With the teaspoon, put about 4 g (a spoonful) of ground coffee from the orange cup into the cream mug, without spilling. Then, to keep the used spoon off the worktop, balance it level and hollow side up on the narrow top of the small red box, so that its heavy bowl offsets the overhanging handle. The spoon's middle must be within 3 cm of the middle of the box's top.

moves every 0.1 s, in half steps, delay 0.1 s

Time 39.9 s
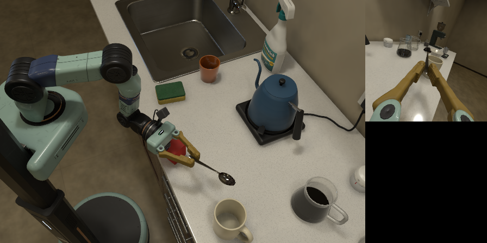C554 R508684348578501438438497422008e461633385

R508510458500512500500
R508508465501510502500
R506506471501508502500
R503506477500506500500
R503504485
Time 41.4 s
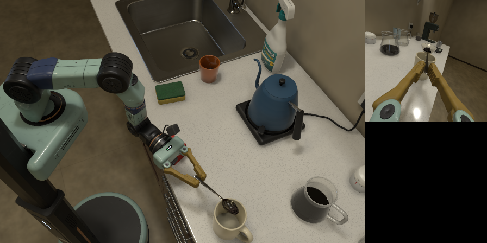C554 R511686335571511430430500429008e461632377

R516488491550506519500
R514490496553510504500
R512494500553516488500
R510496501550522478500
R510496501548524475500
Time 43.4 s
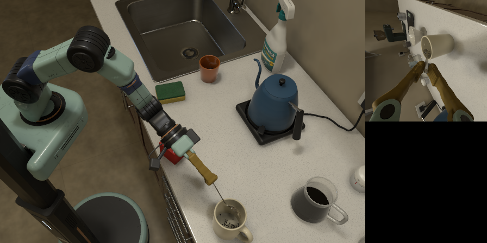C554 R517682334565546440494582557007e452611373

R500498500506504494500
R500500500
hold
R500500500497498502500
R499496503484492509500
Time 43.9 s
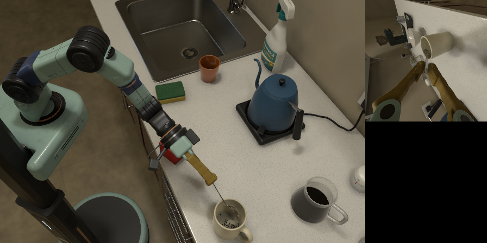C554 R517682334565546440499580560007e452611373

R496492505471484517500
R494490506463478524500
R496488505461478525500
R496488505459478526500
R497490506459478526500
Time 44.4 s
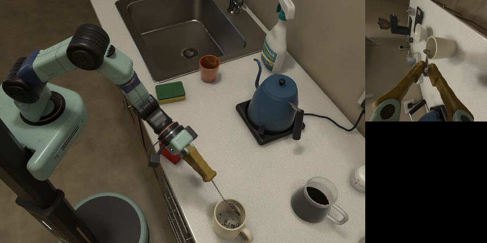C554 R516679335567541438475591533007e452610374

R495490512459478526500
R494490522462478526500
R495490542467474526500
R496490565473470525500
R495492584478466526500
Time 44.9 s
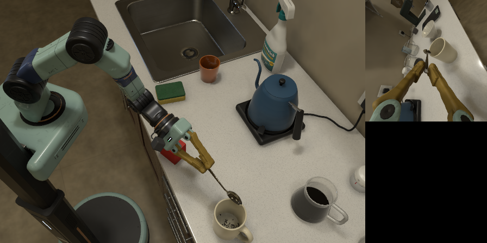C554 R515676342571538441449586493007e451609377

R493492596482462524500
R492492602483462523500
R492494602483462523500
R491494600482460522500
R488492599481460520500
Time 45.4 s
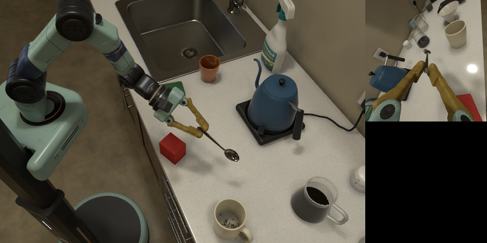C554 R513674368579546459439569460008e445602387

R484492600481460520500
R482492601480460521500
R482492601479458519500
R479494600479458516500
R478494598478458515500
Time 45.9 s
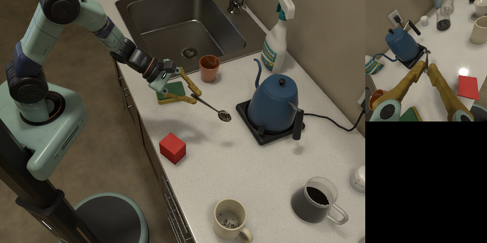C554 R509672394581555479450546427008e437597394

R475492597478456515500
R473492597478456515500
R471492598477456513500
R470492596476454511500
R468490597478454510500
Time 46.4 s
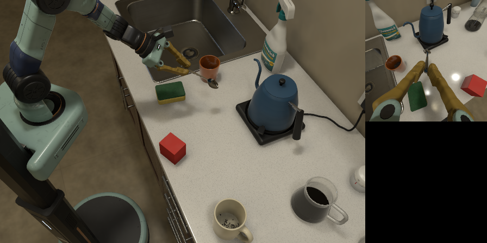C554 R502670420578562497479522405007e431595399

R467490595478454510500
R468492592477454509500
R482502584481458507500
R500512572484466505500
R520520546492480502500
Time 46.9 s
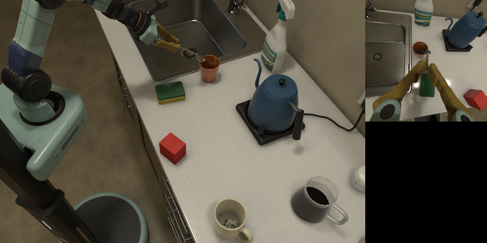C554 R495670443571569513516501401008e428596404

R530524524
R523516508
R510504501
hold
hold
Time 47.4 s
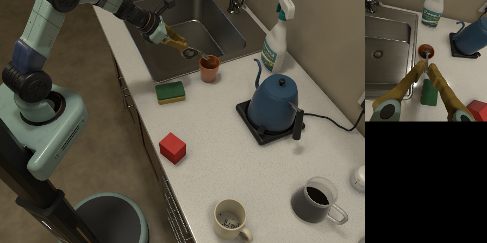C554 R500674448569570515522499403007e432601408

R512508500495502512500
R525518504492500526500
R533524509493498532500
R531526510495496531500
R524532509494496526500
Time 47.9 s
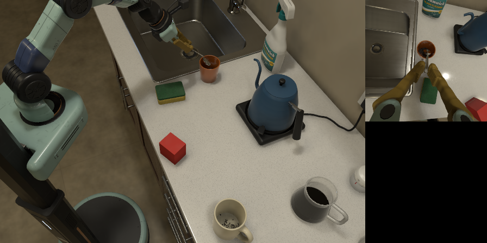C554 R505677448556582511522499402007e437606410

R517534509498498520500
R512534505500498512500
R508532502499498505500
R505526501500500500500
R504518500501500497500
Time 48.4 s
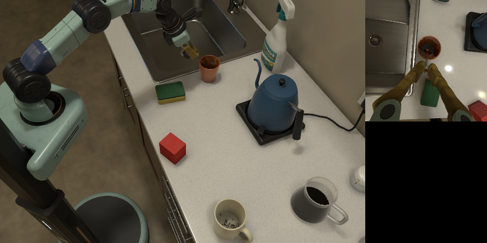C554 R509687450543590510524499403007e445618412

R503512501500500493500
R503510501503500489500
R503508501503500489500
R502506499503500489500
R503504501503500489500
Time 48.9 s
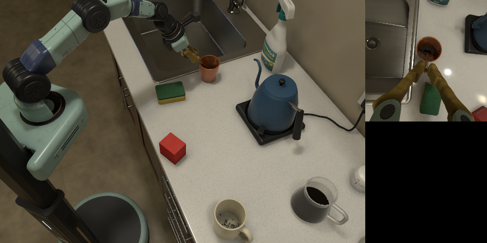C554 R510690450550586512524499403007e445618413

R503504501503500489500
R503504501501500490500
R503504501502500492500
R503504501502500492500
R503502501502500492500
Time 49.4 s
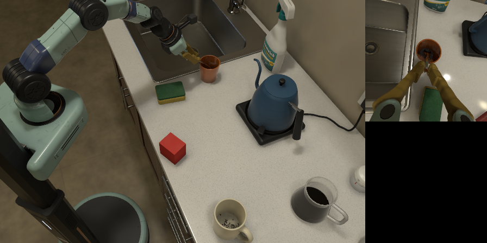C554 R510691450558581513524499403008e444617413

R502500499501502490500
R500500500503500489500
R498500501503500489500
R497500499501500490500
R497498499501500490500
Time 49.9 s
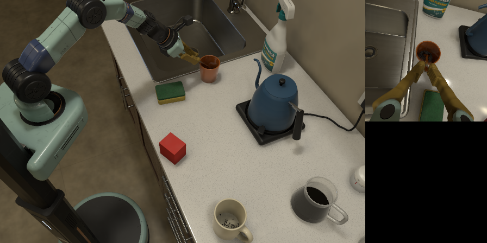C554 R510691450565575515524499403008e443616414

R497498499503500489500
R496500498503500489500
R495500499505500488500
R495498499504500486500
R493498500504500486500
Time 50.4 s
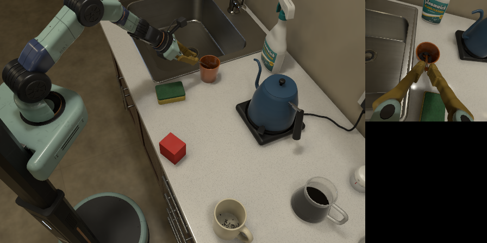C554 R509691449572567517524499403008e441615414

R495500499504502486500
R493500500503500485500
R493500500504500484500
R492500498504500484500
R492502498503500482500
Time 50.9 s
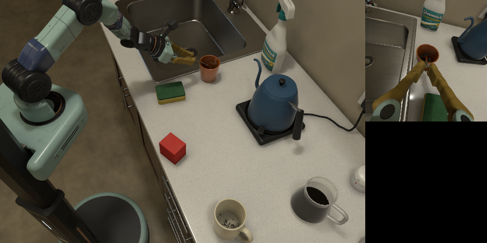C554 R507691449581556518523498403008e440616416

R492502498504500479500
R492502498506500478500
R490502499505500476500
R489504497506500474500
R487506498506500471500
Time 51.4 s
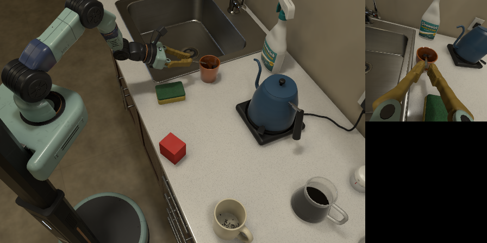C554 R505691449591537520523498403008e439622420

R487506498508500470500
R489506497508500470500
R489506497507500468500
R488504495507500468500
R489500497506500471500
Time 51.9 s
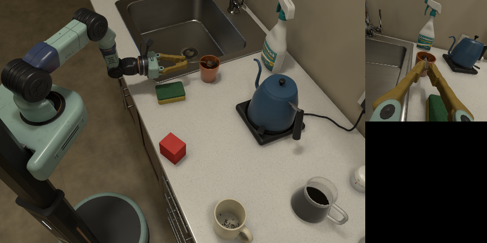C554 R501693448597509522522497403008e438636426

R492494498506500474500
R494488497505500476500
R495484499504500479500
hold
R500496500502500496500
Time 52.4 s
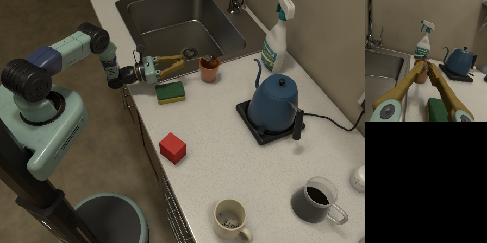C554 R499691448597487522522497402008e437648426

hold
hold
hold
hold
R500494500501500497500
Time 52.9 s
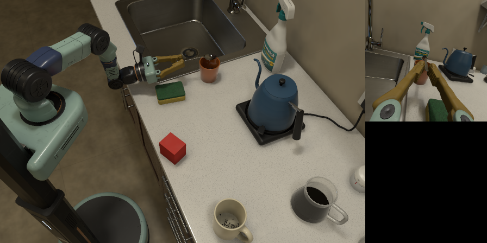C554 R500690448597486522522497402008e437649426

R500488500501500495500
R500480496502500492500
R499474491503502489500
R501476474504508491500
R501482453503514494500
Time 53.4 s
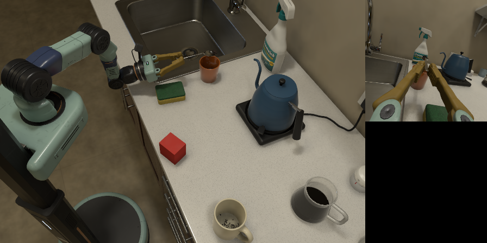C554 R499686446596479521520498402008e437648426

R502488436501516497500
R504490426500520500500
R503492417500524500500
R505492412500524500500
R505492409500524500500
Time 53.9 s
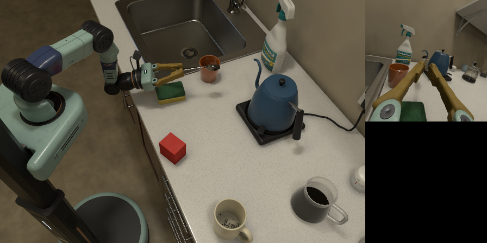C554 R500683428598478505504498400008e440645424

R507492408501526502500
R507492408501526502500
R509492407500526500500
R509490407500526500500
R510490409501526502500
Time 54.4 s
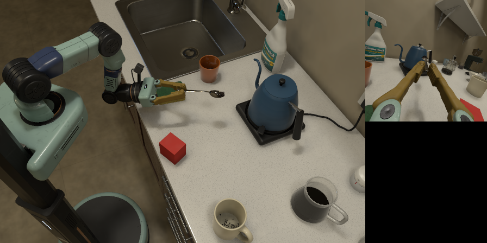C554 R501681403597480484483498402008e448642418

R510492409501526502500
R510492406500526500500
R512492405500526500500
R513492407501526502500
R513492407501526502500
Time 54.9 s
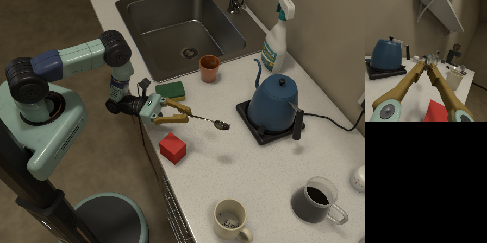C554 R504678379591481462461498408008e456639405

R513492407501526502500
R514492409503524501500
R513492411503524501500
R513492419501522502500
R513494426501520502500
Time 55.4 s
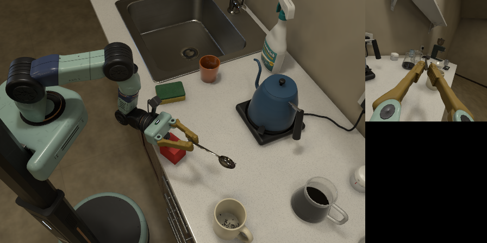C554 R507676355581483443442498418008e461636390

R511496436501516502500
R509496444500514500500
R508496454500512500500
R506498462501510502500
R505498472501508502500
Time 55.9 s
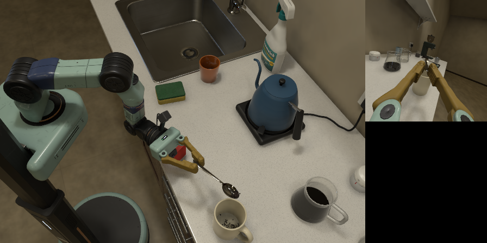C554 R510675339572483433432498427008e462634379

R504498479
R503498489500502500500
hold
hold
hold
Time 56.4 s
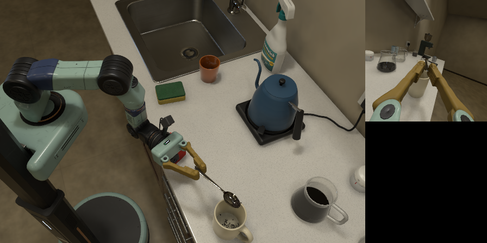C554 R510674335570484431430498429008e461634377

hold
hold
R503514498510502506500
R510530497520502511500
R513538495527502514500
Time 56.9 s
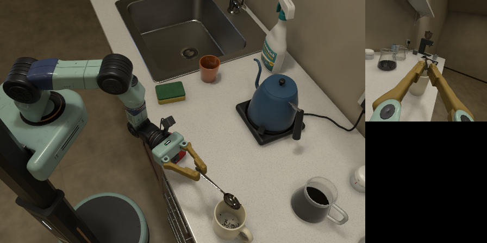C554 R511676335570489430429500429008e461633377

R513538495529504513500
R513528495537508504500
R511518496546514492500
R511506498550518483500
R510500501550522475500
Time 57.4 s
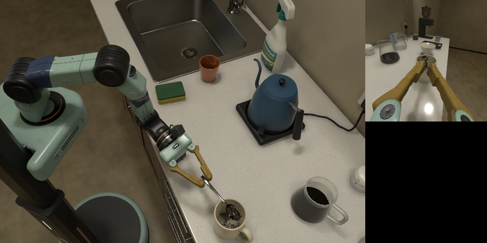C554 R514684334565515425424522439008e460628378

R508496502548526472500
R507496500547528470500
R505496501543528466500
R503498501539528464500
R503496501538530462500
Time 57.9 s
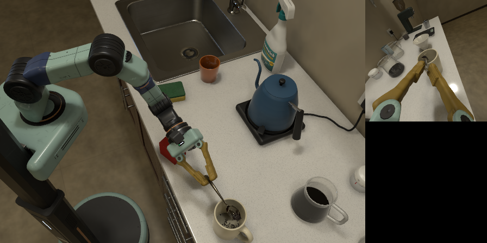C554 R516683334553531421426564476008e458622380

R503496501538530462500
R502496499538530462500
R502498499538530462500
R502498499538528462500
R502496499538528462500
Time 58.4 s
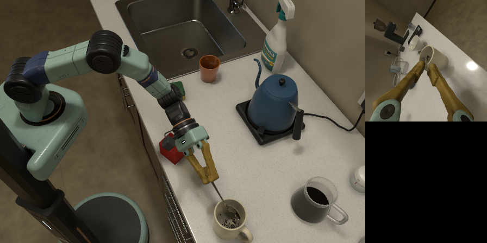C554 R517683334543542420454586521008e458620381

R501496497539530464500
R501496497537530465500
R499496498532526468500
R500496500526520473500
R500500500514510485500
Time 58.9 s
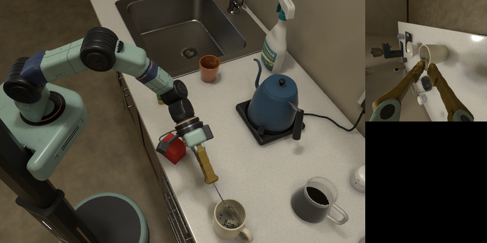C554 R517682334540554426493582556008e456616379

R500500500504504495500
hold
hold
R498496501484490509500
R495492503470482520500
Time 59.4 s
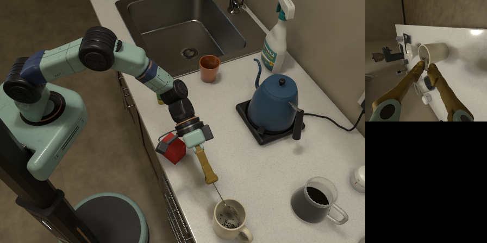C554 R517682334540555426498581559008e456615378

R494488506463478524500
R497488506461478525500
R496490505459478526500
R494490506459478526500
R494488513459478526500
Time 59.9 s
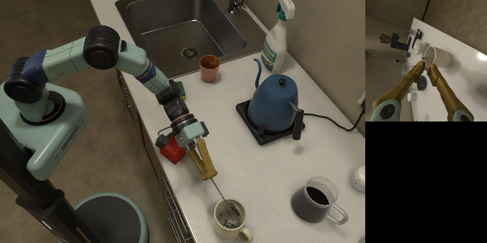C554 R516679335545537419468592525008e457617382

R491488524462478526500
R485488546468476528500
R482486568475474528500
R479486588482474529500
R477488601485474530500
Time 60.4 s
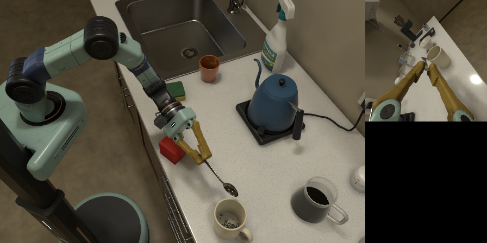C554 R512675347556527421444582488008e455616388

R478488605487472529500
R478488605488470528500
R479490604488468528500
R481490603487468529500
R481490603486468527500
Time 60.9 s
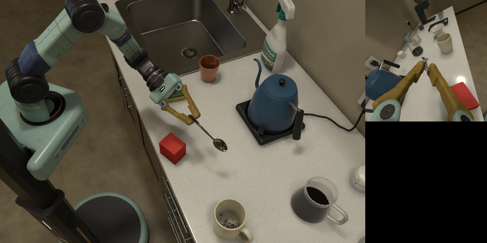C554 R507672375568534435432562461008e446608401

R482490605487468526500
R482488605486466524500
R485488606486464524500
R485490606486464524500
R487490605485464522500
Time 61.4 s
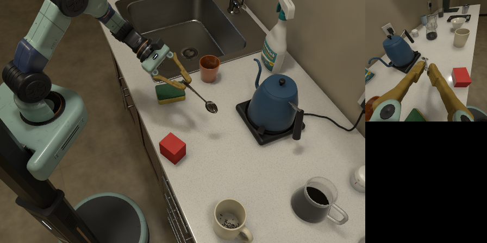C554 R502669403577543452436539433008e436604409

R488490606485462522500
R489490608485462522500
R489490608484460521500
R489490608484460521500
R491490609486460520500
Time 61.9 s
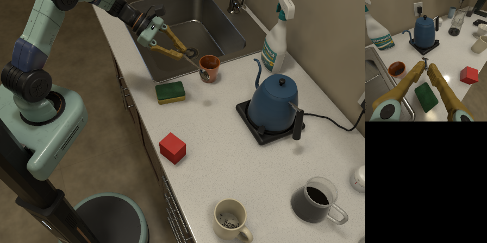C554 R499666431580553471458515410008e430604414

R495492607486460520500
R507498595489462520500
R521506576492468523500
R534514543499480522500
R539516515505492516500
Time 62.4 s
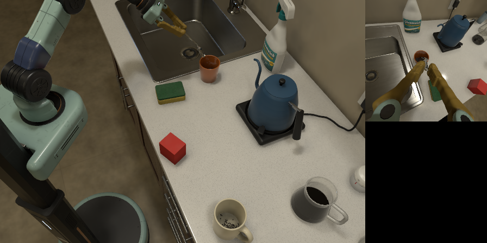C554 R501666455574566488486498401008e431611420

R528510500505498509500
hold
hold
hold
hold
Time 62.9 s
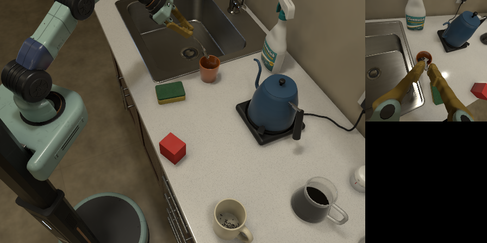C554 R505668455571570491488499401008e435615420

R505510493497484502500
R508520486493468504500
R507524480491462505500
R507526480490462506500
R508528482491462508500
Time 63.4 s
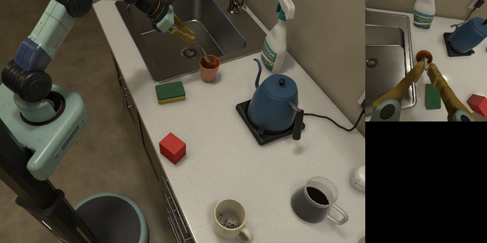C554 R507672452569572503510494401008e435610415

R508528486490462506500
R510530490490464506500
R511536491488466507500
R510536497490472506500
R506532503491478505500
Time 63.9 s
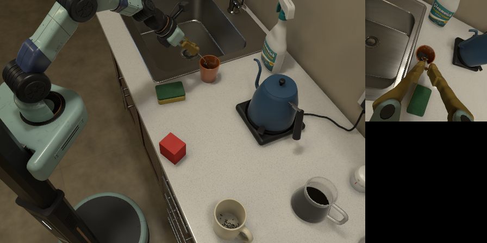C554 R509681449561577518543486411008e440608410

R503528505492484502500
R500522504495490499500
R502516503498494497500
R501514502499498494500
R501510502501500490500
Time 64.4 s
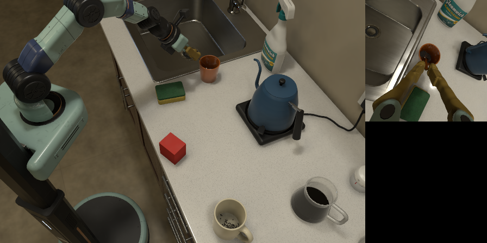C554 R510687450559578520552482417008e443612410

R500506507503500489500
R498506508504502491500
R499506505503502489500
R500506504503502489500
R501504506503502489500
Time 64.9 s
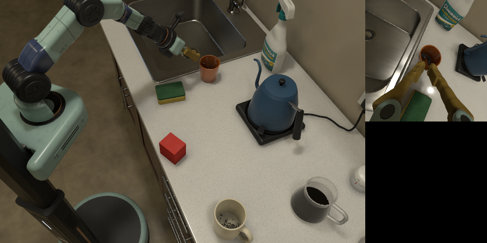C554 R510689451567572521549479416008e442614412

R501506506503502489500
R501506506504502491500
hold
hold
hold
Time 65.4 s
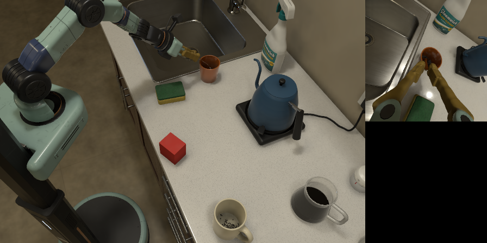C554 R510690452572566521547477414008e442616414

hold
hold
hold
hold
R502500503502504499500
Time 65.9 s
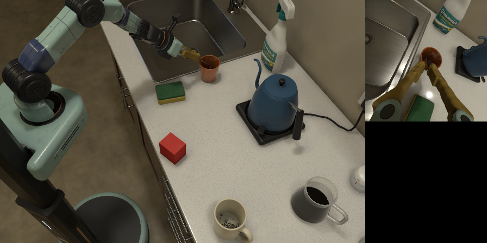C554 R510690452572566521547477414008e442616414

R501500506505506497500
R499500505506506494500
R498498504505506493500
R494498501504506491500
R491496501505504488500
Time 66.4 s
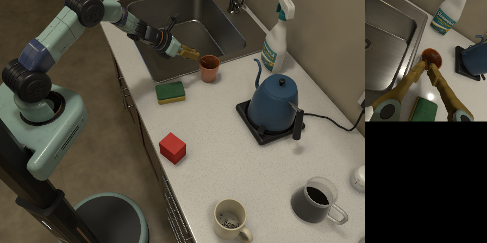C554 R510690453576562520541479411008e441617416

R491496501505504488500
R490498499504504486500
R490500499505504485500
R490500499507504484500
R488500500508504482500
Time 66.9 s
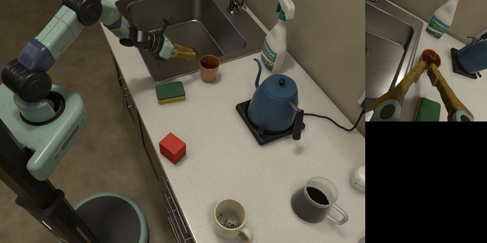C554 R507690453584551520535478409008e439618418

R486502499507506480500
R486504499510506478500
R487504498512508477500
R487504498512508477500
R487504498512506477500
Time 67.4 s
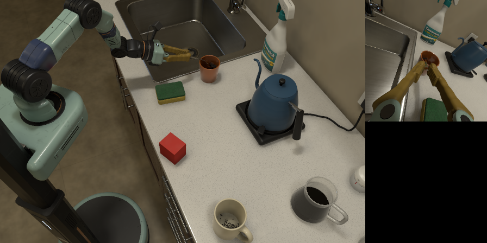C554 R504690453593532518525480405008e437625423

R487504498514506476500
R487506498514506476500
R489506497515506478500
R491504496517506477500
R492502498517504477500
